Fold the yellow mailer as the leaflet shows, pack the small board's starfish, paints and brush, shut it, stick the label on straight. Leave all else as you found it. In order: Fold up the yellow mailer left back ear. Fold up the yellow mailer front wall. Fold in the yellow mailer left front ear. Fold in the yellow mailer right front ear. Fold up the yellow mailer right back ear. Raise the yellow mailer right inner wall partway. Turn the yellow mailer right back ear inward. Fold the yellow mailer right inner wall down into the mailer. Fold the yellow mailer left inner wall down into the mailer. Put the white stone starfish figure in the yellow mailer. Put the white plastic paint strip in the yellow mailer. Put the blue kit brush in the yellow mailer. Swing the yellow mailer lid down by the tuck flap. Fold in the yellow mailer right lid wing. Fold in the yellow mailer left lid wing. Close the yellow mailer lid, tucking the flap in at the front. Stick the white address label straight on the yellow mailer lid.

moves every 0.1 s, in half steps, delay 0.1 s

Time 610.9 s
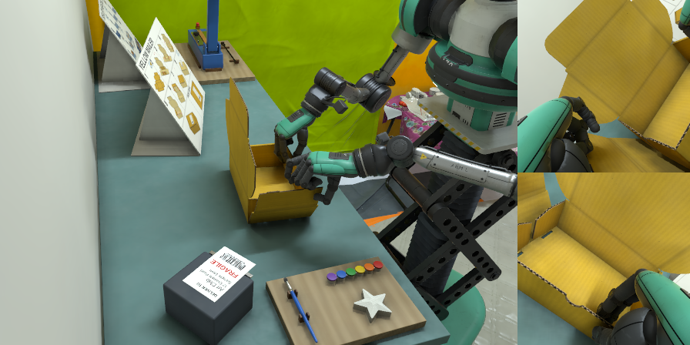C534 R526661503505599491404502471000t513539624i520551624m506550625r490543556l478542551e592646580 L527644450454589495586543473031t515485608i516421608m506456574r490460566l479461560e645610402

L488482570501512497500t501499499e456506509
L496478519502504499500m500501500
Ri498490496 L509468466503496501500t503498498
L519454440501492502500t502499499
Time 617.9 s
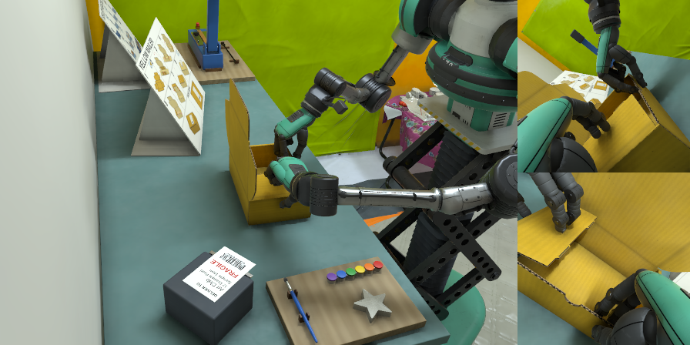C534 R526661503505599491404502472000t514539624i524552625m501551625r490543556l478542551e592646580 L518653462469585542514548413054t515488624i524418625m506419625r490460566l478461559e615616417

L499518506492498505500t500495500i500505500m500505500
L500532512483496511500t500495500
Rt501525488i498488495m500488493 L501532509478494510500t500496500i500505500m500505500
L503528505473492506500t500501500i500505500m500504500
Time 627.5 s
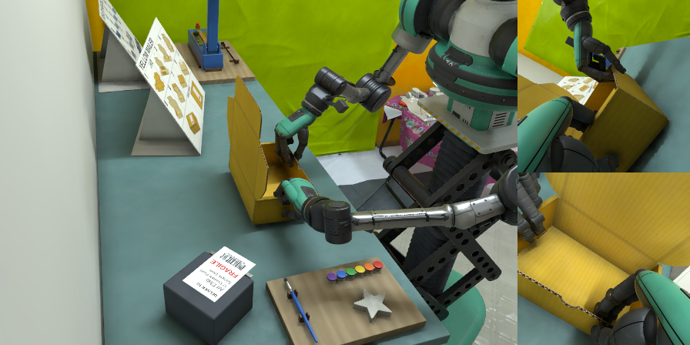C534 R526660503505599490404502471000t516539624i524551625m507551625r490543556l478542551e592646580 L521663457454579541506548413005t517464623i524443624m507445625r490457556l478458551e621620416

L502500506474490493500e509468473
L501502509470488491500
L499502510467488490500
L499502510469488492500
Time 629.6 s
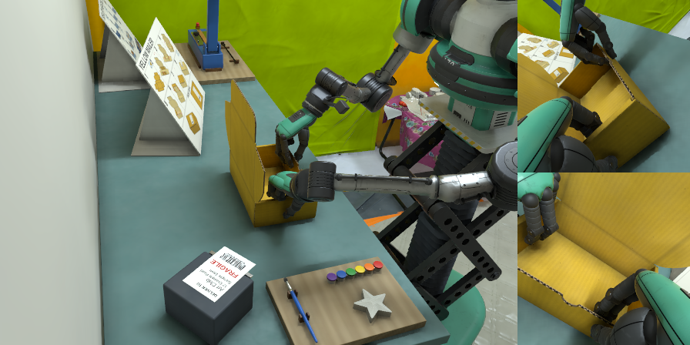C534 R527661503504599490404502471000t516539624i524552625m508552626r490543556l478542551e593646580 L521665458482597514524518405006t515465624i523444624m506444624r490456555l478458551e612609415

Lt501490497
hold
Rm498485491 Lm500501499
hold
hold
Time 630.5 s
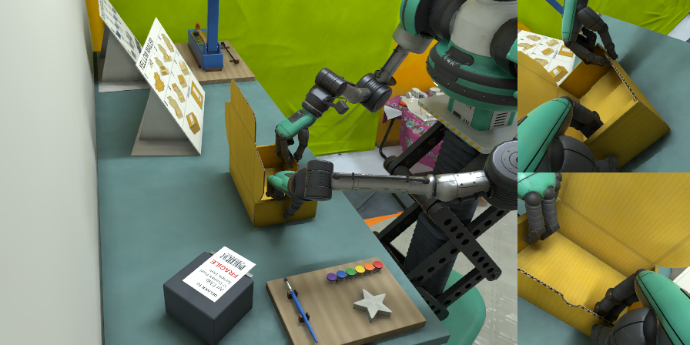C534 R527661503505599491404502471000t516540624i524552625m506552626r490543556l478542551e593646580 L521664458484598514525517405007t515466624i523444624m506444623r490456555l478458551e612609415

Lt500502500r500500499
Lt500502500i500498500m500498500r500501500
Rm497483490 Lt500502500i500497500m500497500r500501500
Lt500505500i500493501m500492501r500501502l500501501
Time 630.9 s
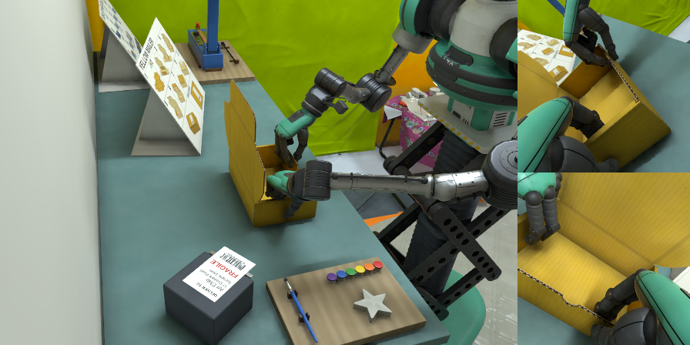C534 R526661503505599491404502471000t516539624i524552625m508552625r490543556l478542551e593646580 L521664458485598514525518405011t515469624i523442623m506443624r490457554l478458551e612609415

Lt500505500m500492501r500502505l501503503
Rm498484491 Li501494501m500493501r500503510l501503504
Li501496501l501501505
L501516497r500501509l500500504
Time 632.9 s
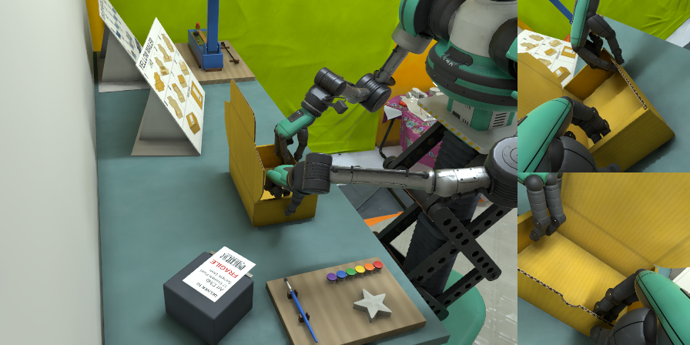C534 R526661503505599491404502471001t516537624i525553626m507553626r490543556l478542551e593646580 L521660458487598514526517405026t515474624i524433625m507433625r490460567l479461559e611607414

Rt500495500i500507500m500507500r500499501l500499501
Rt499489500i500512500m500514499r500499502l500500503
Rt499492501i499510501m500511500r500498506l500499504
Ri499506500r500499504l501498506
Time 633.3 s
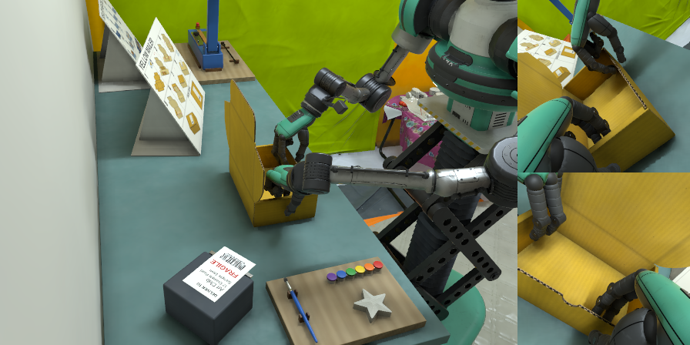C534 R526661504505599491404502472018t515530624i525562625m507563625r490542557l478542553e593646580 L521661458487598514526517405026t515474624i524433625m507433625r490460567l479461559e611607414

Rr500499506l501498503
Rr500499505
R500498500l500500502 L500496500
R498474501 L500464500
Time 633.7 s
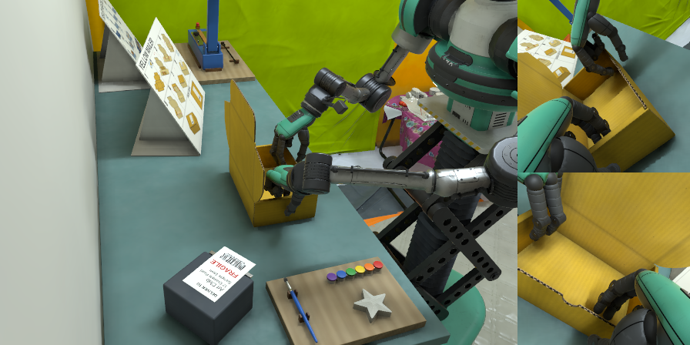C534 R526661504505599491404502472024t515527625i524566625m507566625r490540564l478540557e593646580 L521660458487598514526517405026t515474624i524433625m507433625r490460567l479461559e611607414

R496446505 L501430497
R493426512500496500500 L505422492498496497500
R490426521503490501500r500500501l501499501 L512434485497490495500
R479446537505478504500 L515456479495482492500
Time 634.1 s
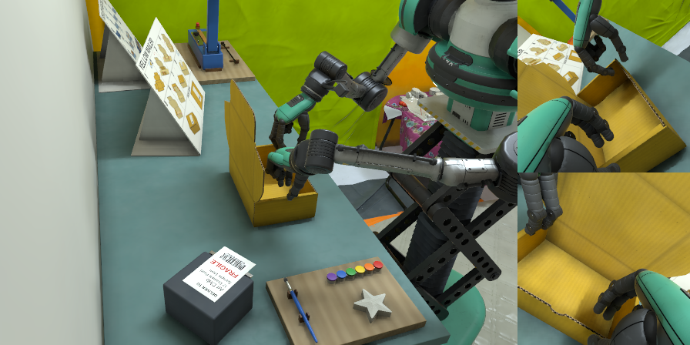C534 R525649505505599491405502470024t515527625i524566625m507566625r490540565l478540559e589644578 L522647457487598513528516405026t515474624i524433625m507433625r490460567l479461559e612603411

R469472551506468506500 L516474473492474488500e521468474
R463488560508466505500 L518484472491472487500
R462490563507464503500 L520488468491472487500
R462490563505464504500 L520488468490472488500
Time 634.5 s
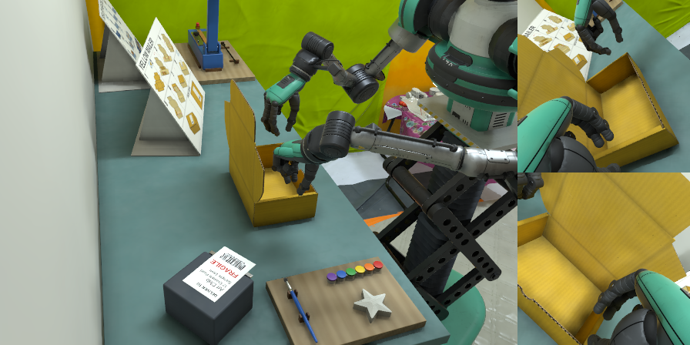C534 R519642516503600497414501450024t515527625i524566625m507566625r490540566l479539560e583641585 L526641451494600506546508412026t515474624i524433625m507433625r490460567l479461559e617597406

R466492558506466506500 L518488469491474489500
R479496537503480505500 L513494480495484492500
L505500492498494497500
hold
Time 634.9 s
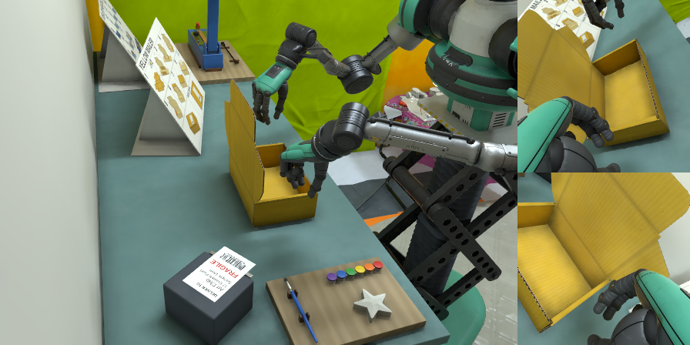C534 R513641526500600500425500434024t515527625i524566625m507566625r490540566l479539560e581637593 L529639445500600500559500420026t515474624i524433625m507433625r490460567l479461559e621593403

R500502500
Li500499500
Lt500504501i500494502m500497501
Lt500515503i500482503m500487503r500504511l501502506
Lt500528501i498470501m499474503r499488540l501500526
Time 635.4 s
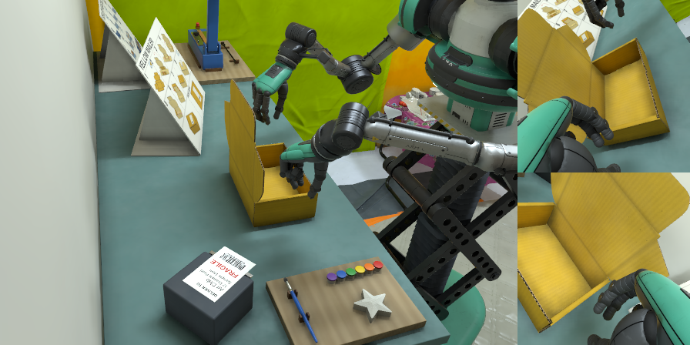C534 R513640526500600500425500434024t515527625i524566625m507566625r490540566l479539560e581637594 L529639445500600500559500420030t515476625i524429626m507432625r490460567l479461559e621593403

Lt501532498i497470498m498470501r497459553l497477546
Lt501524496i497479496m498477499r498432540l491442539
Lm498484497r499444516l491441519
Lr500475501l497462499
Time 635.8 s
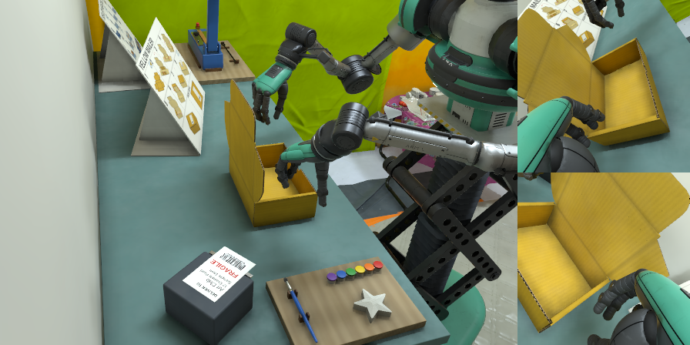C534 R513641526500600500425500434024t515527625i524566625m507566625r490540566l479539560e581637594 L529639445500600500559500420096t515509624i521397625m505400627r487411623l473425610e621593403

Lr500491498l501485494
Ri500501500 Lr500496499l501491496
Rt500496501i500506502m500502501
Rt500484502i500518503m499512502r500498512l500499504
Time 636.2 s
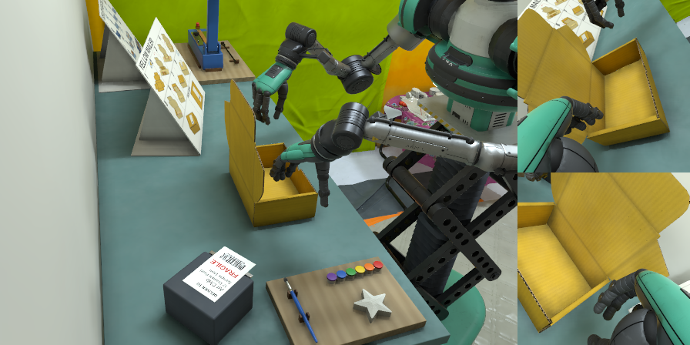C534 R513641526500600500425500434024t515527625i524567625m507566625r490540566l479539560e581637594 L529639445500600500559500420096t515512623i521394624m504394625r487394622l472397603e621593403

Rt500471501i498531501m499522503r498508537l500501526
Rt500466498i497531498m498534500r495544554l497524546
Rt500475496i497522496r495568541l492559539
Rm498518497r498558517l493563516
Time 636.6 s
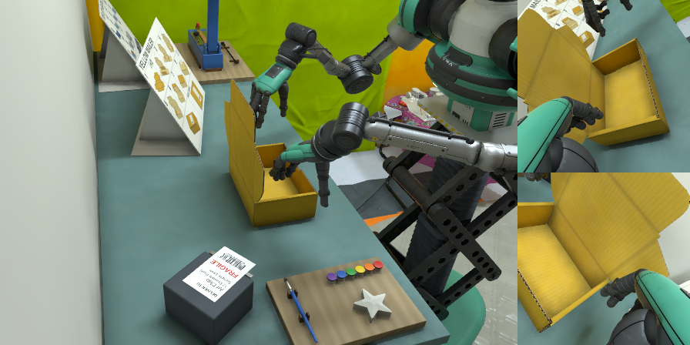C534 R513641526500600500425500434086t515496625i522600626m505595628r487561616l478548598e581637594 L529639445500600500559500420096t515512623i521394624m504394625r487393621l472397603e621593403

Rr502525500l496541497
Rr502509498l499516494
Rl500505498
hold
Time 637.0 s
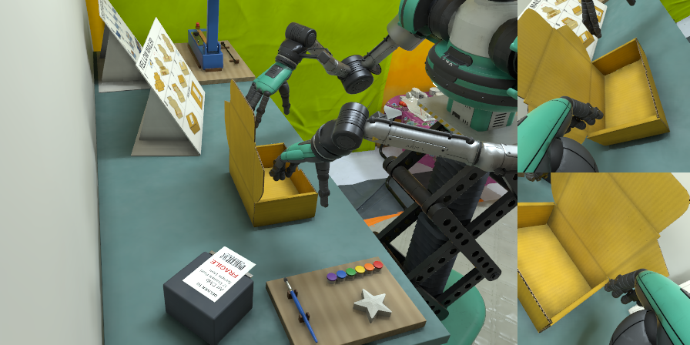C534 R513641526500600500425500434096t515488623i521606624m504606626r488605622l472603603e581637594 L529639445500600500559500420096t515512623i521394624m504394625r487393621l472397603e621593403

Rr500501500
hold
hold
Rl500501499
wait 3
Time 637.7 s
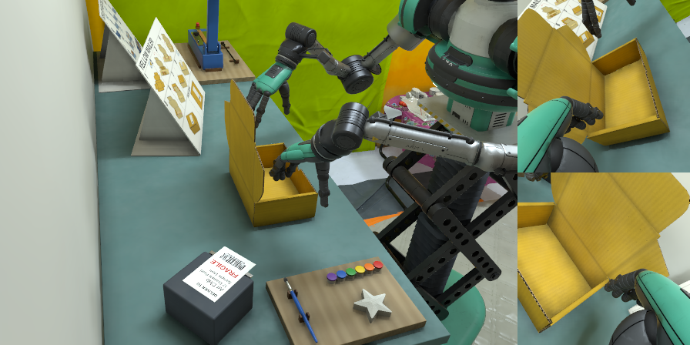C534 R513641526500600500425500434096t515488623i521606624m504606626r487607622l473602603e581637594 L529639445500600500559500420096t515512623i521394624m504394625r487393621l472397603e621593403

hold
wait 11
R498502504500484500500t500504501i500496501m500499499r500499500l499498501 L515508471500486500500t500495501i500501500m500501500r500501500l500501501
R494500506500468500500t500512502i500489502m500493500r500493500l500493503 L528512444500470500500t500488501i500506501m500507500r500507500l500506503
R494500509500462500500t500517501i500485501m500488500r500488500l500489505 L537514431500464500500t500484501i500511501m500512500r500512500l500509505
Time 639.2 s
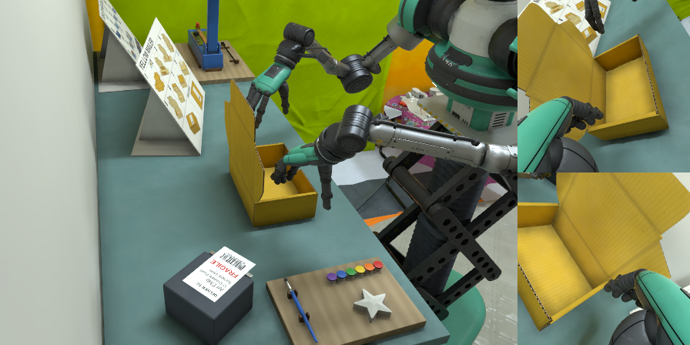C534 R512641527500600500430500429096t515490623i521604625m504605625r487606622l473599605e581637594 L531640441500600500565500424096t516510624i521395624m504394625r487394622l472397603e623593402

R494500509500462500500t500515501i500487500m500487500r500488500l500488503 L536516434500464500500t499493501i500514501m500512500r500512500
R494502509499462498500t500511500i500490500m500488500r500488500l499487501 L535518432500464500500t499494500i500505500m500511500r500505500l500507503
R492500510499462498500t500511500i500489500m500488500r500488500l500489500 L533516433500464500500i500504500m500505500r500505500l500503501
R492502510500462500500t500513500i500488500m500488500r500488500l500490500 L533516433500466500500t500495500m501500500r500504500
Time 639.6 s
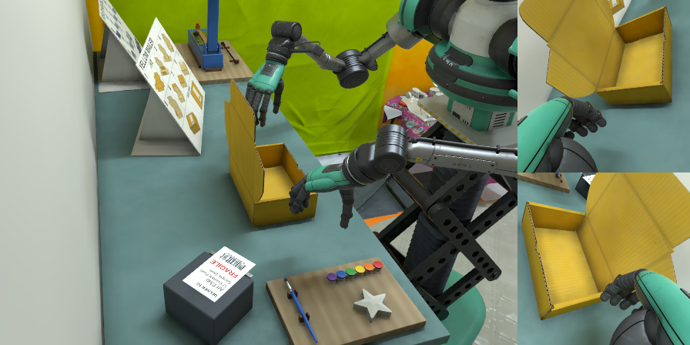C534 R511640528501600500453501412066t515507625i521587626m504590625r488591622l473582609e577634596 L538643427500600500583500444074t515497625i521408625m504409625r488406622l472408608e637591397

R492500510500462500500t500511500i500489500m500488500r500488500l500495500 L535516432500466500500t501483500i500510500m500503500
R494502509500462500500t500509500i500495500m500488500r500488500l500496500 L535516432500464500500t500498500i500501500m500501500
R494500509498462501500t500502500i500495500m500495500r500495500 L536516434500464500500t500504500i501500500
R494500509500462500500t500502500i500496500m500495500r500495500 L536516434499466498500
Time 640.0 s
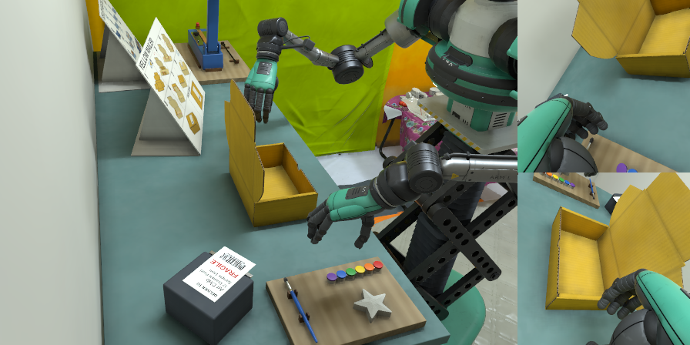C534 R510640530500600501479501402040t515520625i521575626m504575625r488576622l473574609e573630596 L545646413500600500594500467061t515488625i521413626m504411625r488410622l473411609e649588395

R494500509500464500500t501503499i500496499m500499499r500497500 L535516432499466498500i500499500
R492502510499464498500t501515497i500492498m500495499 L533516433500464500500
R492502510499462498500t500502500i500498500m500499500 L533516436500466500500
R494500509500462500500t500509499i500495500m500497500 L527514447500472500500
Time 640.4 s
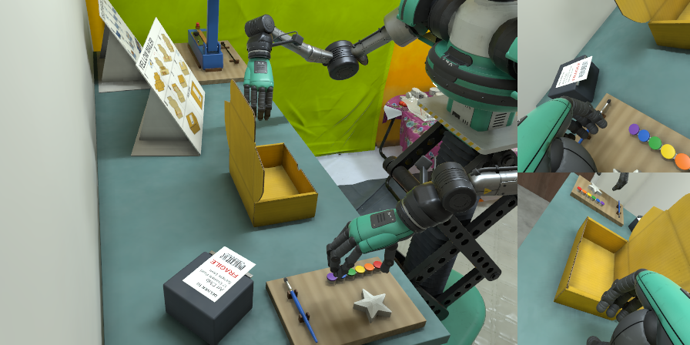C534 R508640532501600500506500400027t515528623i521568624m504571625r488572622l473574609e569627595 L552649398500600500600500492070t515496625i521411626m504410625r488410622l473411609e658585395

R494500509500466500500t500493501i500504501m500501501 L520510461500480500500
R496502505500478500500 L511506481500490500500
R498502501t500493501 L503504493
L500502500
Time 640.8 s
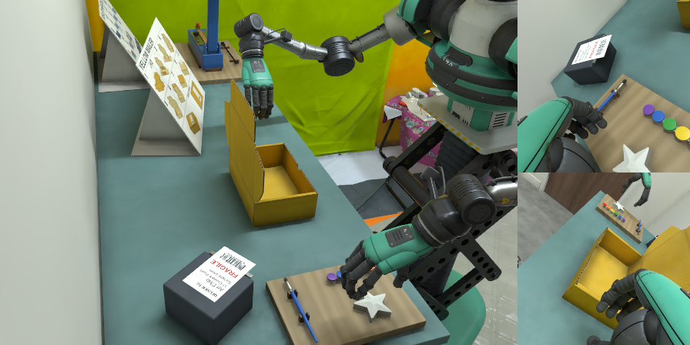C534 R507640533501600500527500404032t515524624i521571625m504571625r488572622l473574609e565623592 L556650392500600500600500505070t515496625i521411626m504410625r488410622l473411609e662583395

hold
L501506502
L503528501
L505552504
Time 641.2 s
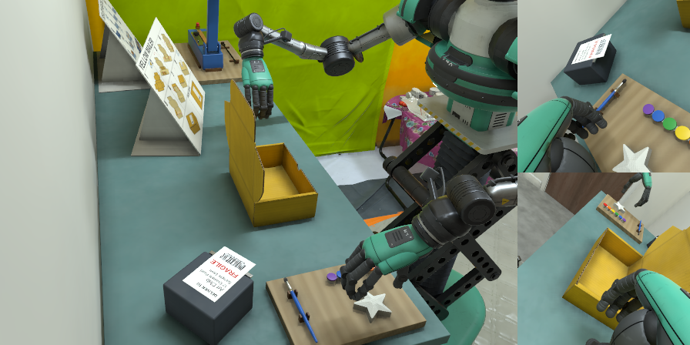C534 R507639533501600500527500404034t515522624i521571625m504572626r488572622l473574609e565623592 L556651392500600500600500504070t515496625i521411626m504410625r488410622l473411609e662583395

L504564502
L504562502
L501548502
L501530502
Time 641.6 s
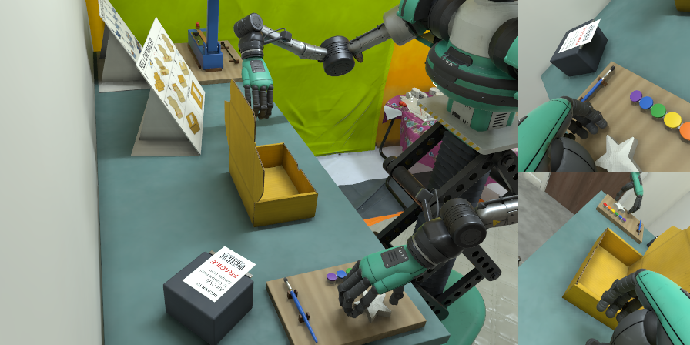C534 R507639533501600500527500404034t515522624i521571625m504572626r488572622l473574609e565623592 L557663392500600500600500504070t515496625i521411626m504410625r488410622l473411609e660586395

L500516500
hold
hold
Lt500499500i500502500m500503500r500503500l500501500
Lt500496500i500504500m500505500r500505500l500503500
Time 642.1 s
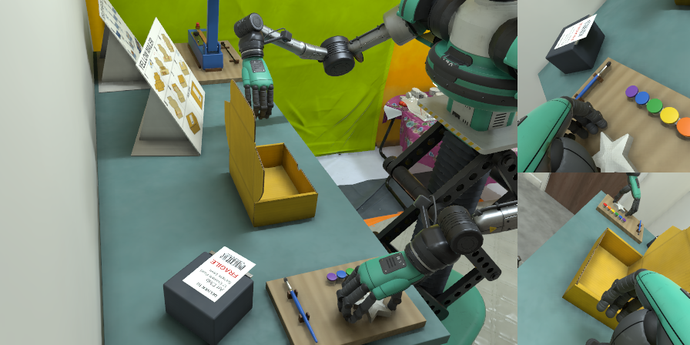C534 R507639534500600500527500404034t515522624i521571625m504572626r488572622l473574609e565623592 L557666392500600500600500504070t515496625i521411626m504411625r488410622l473411609e659587396

Li500504500r500505500l499502500
Li500504500m500505500r500505500l499499499
Lt500496500i500504500m500505500r500505500
Li500505500m500505500r500505500l499497498
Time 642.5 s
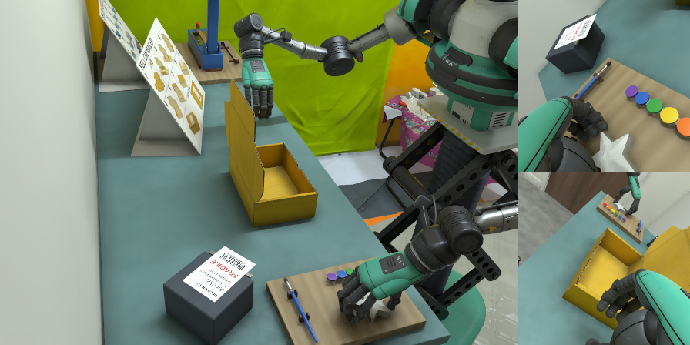C534 R507639534501600500527500404034t515522624i521571625m504572626r488572622l473574609e565623592 L557666392500600500600500504063t515493625i521415626m504415625r488415622l473417611e659587396

Lt500496500m500505500r500505500l499492498
Lt500496500i500505500m500505500r500505500
Lt500496500i500505500m500505500r500505500
Lt500496500i500505500m500505500r500505500
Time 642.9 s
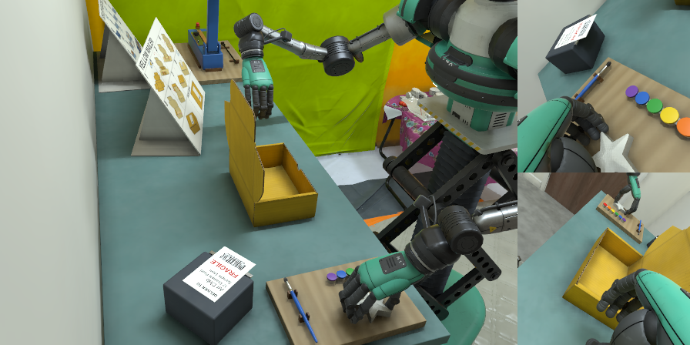C534 R507639533501600500527500404034t515522624i521571625m504572626r488572622l473574609e565623592 L557666392500600500600500504055t515490625i521419626m504421625r488422622l473412610e659587396

Lt500496500i500505500m500504500r500505500
Lt500500499i501500500m500504500r500505500
Li500499500m500504501r500505500
Lt500501500m500504500r500505500
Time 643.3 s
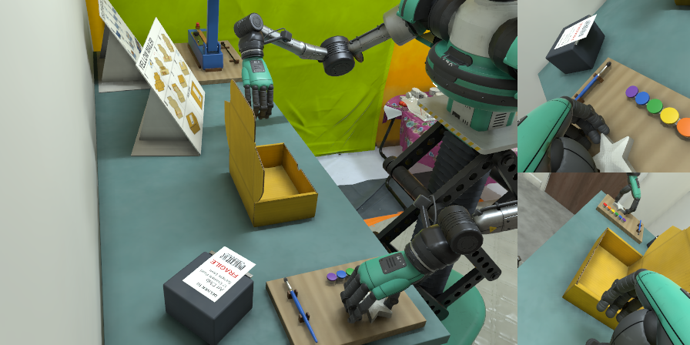C534 R507639533501600500527500404034t515522624i521571625m504572626r488572622l473574609e565623592 L556666392500600500600500504048t515488625i521422626m504427625r488428622l472410609e659587396

Lm500505500r500505500
Lm500505500r500505500
Lm500505500r500505500
Lm500505500r500505500
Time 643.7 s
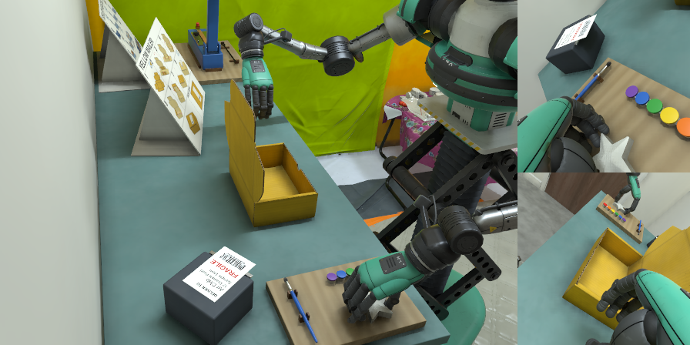C534 R507639534501600500527500404034t515522624i521571625m504572626r488572622l473574609e565623592 L557666392500600500600500504047t515489624i521421626m504432625r488434622l472410609e659587396

Lm500505500r500505500
Lm500505500r500505500
Lm500505500r500505500
Lm500505500r500505500
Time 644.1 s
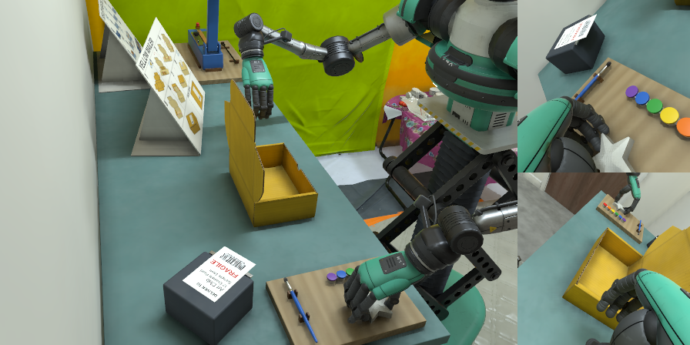C534 R507639534501600500527500404034t515522624i521571625m504572626r488572622l473574609e565623592 L557666392500600500600500504044t515489624i521421626m504438625r488440622l472410609e659587396

Lm500505500r500505500
Lm500505500r500505500
Lt500499500m500505500r500501500
Lm500506500
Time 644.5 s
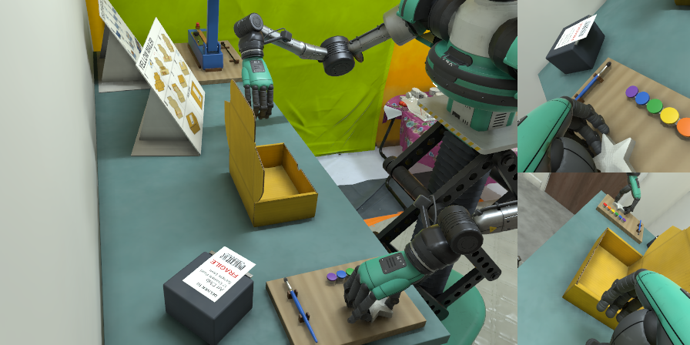C534 R507639534501600500527500404034t515522624i521571625m504572626r488572622l473574609e565623592 L556666392500600500600500504043t515490625i521421626m504443626r488445622l472410609e659587396

Lt500494500i500502500m500501499r500493499
Lt500485499i500506499m500503498
Lt501477497i500510499m500504497r500494500l500501500
Lt501476496i500510498m500507497
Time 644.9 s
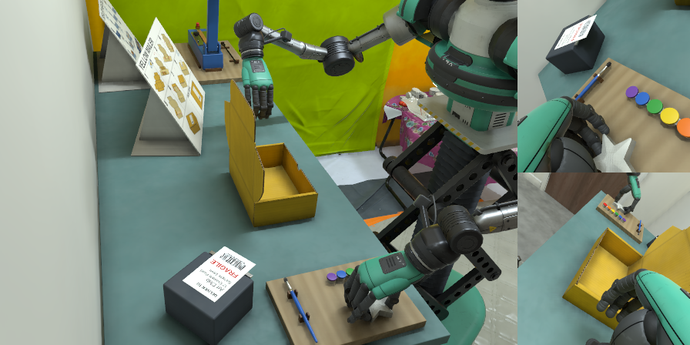C534 R507639534501600500527500404034t515522624i521571625m504572626r488572622l473574609e565623592 L556666392500600500600500504040t515488625i521423625m504444626r488441621l472409609e659587396

L502502499t501476495i500512498m501510496r500502499
L502494499i500513498l500502501
L500482500m501511496
L497456499t500484498i499509499m500509496r500500501
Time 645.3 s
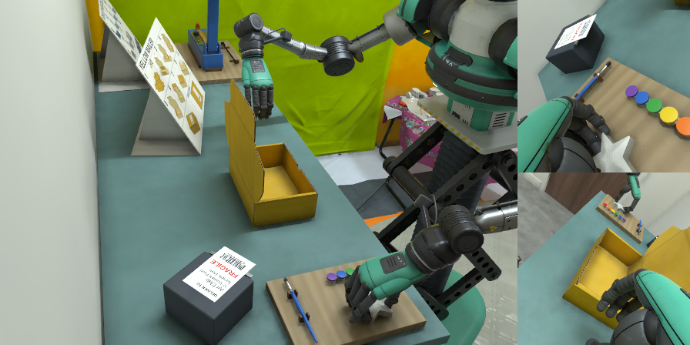C534 R507640533501600500527500404034t515522624i521571625m504572626r488572622l473574609e565623592 L557665392500600500600500504037t516486624i521423625m504444626r488441621l472411609e659587396

L499438498r500499501l501499500
L500428500l501498499
L500432500r500501500
L500458500
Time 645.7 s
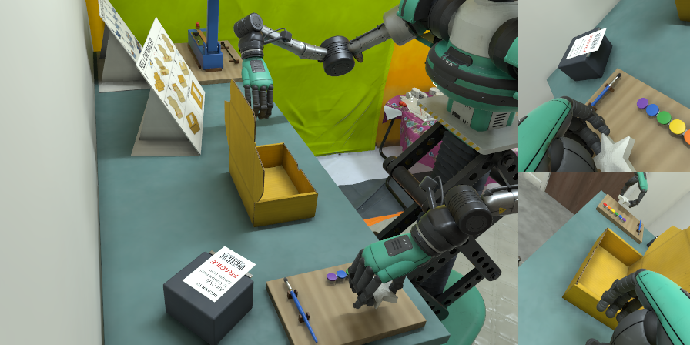C534 R507639533501600500527500404034t515522624i521571625m504572626r488572622l473574609e565623592 L557653392500600500600500505038t516487624i521423625m503445626r488440621l473412610e662584396

L500486500
hold
hold
L500502500
L498500508
